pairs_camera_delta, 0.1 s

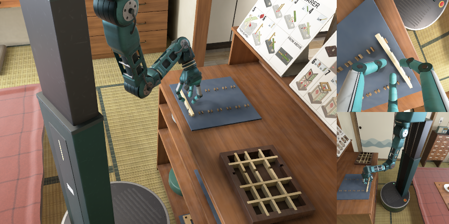R 91 -61 1494, -4 76 64, -72 -47 51, 36, tips 0 -26 153, 23 13 152, -23 13 152. Base. Camera 1724, 4 -77 -64

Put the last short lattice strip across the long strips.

position x=+0 y=+3 z=+2 rotation rx=+0.2 ry=+0.2 rz=+0.1 grip=-2 thumb thumb_x=+0 thumb_y=+3 thumb_z=+0 index index_x=-2 index_y=-1 index_z=+0 middle middle_x=+2 middle_y=-1 middle_z=+0 | base forward=+0 left=+0 turn_left=+0.0
